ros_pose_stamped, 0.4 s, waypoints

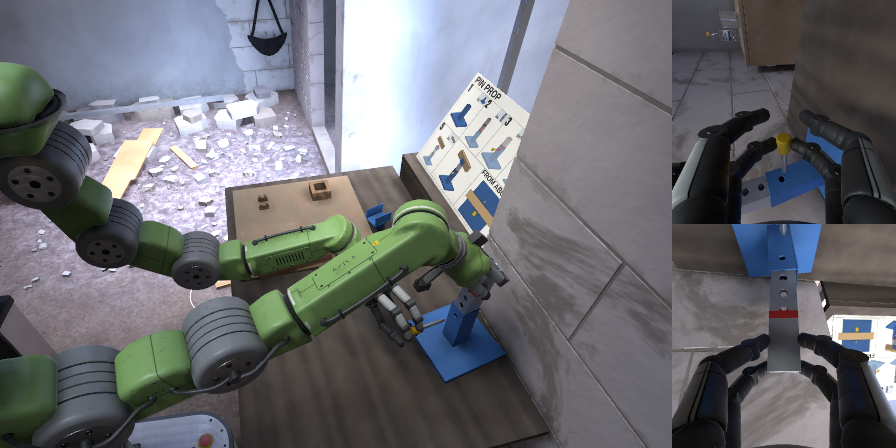R 815 41 242, 67 24 -71, -27 96 7, 27, tips 18 -21 146, 18 22 146, -18 22 146, -18 -22 147. L 683 18 105, 45 -83 -34, -9 34 -94, 32, tips 18 24 147, 18 -24 147, -18 -14 144, -18 15 145. Base. Camera 465 -423 825, 11 73 -67, 99 -14 1
right_pose: {position: {x: 0.8153, y: 0.0409, z: 0.2419}, orientation: {x: -0.112, y: 0.917, z: 0.083, w: 0.374}}
right_gripper: {position: 0.0273}
right_thumb: {thumb_x: 0.0181, thumb_y: -0.0213, thumb_z: 0.1458}
right_index: {index_x: 0.0184, index_y: 0.0220, index_z: 0.1456}
right_middle: {middle_x: -0.0184, middle_y: 0.0219, middle_z: 0.1458}
right_ring: {ring_x: -0.0184, ring_y: -0.0217, ring_z: 0.1466}
left_pose: {position: {x: 0.6828, y: 0.0176, z: 0.1048}, orientation: {x: -0.168, y: 0.801, z: -0.551, w: 0.162}}
left_gripper: {position: 0.0322}
left_thumb: {thumb_x: 0.0184, thumb_y: 0.0241, thumb_z: 0.1466}
left_index: {index_x: 0.0184, index_y: -0.0240, index_z: 0.1466}
left_middle: {middle_x: -0.0184, middle_y: -0.0141, middle_z: 0.1444}
left_ring: {ring_x: -0.0184, ring_y: 0.0148, ring_z: 0.1445}
base: {forward: 0.0000, left: 0.0000, turn_left: 0.000}

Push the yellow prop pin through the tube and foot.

right_pose: {position: {x: 0.8066, y: 0.0465, z: 0.2220}, orientation: {x: -0.122, y: 0.905, z: 0.060, w: 0.402}}
right_gripper: {position: 0.0125}
right_thumb: {thumb_x: 0.0185, thumb_y: 0.0045, thumb_z: 0.1340}
right_index: {index_x: 0.0194, index_y: -0.0119, index_z: 0.1287}
right_middle: {middle_x: -0.0174, middle_y: -0.0121, middle_z: 0.1288}
right_ring: {ring_x: -0.0174, ring_y: 0.0103, ring_z: 0.1317}
left_pose: {position: {x: 0.6901, y: 0.0176, z: 0.1044}, orientation: {x: -0.166, y: 0.797, z: -0.554, w: 0.173}}
left_thumb: {thumb_x: 0.0184, thumb_y: 0.0236, thumb_z: 0.1471}
left_index: {index_x: 0.0184, index_y: -0.0235, index_z: 0.1469}
left_middle: {middle_x: -0.0184, middle_y: -0.0022, middle_z: 0.1394}
left_ring: {ring_x: -0.0184, ring_y: 0.0025, ring_z: 0.1397}
base: {forward: 0.0000, left: 0.0001, turn_left: 0.000}
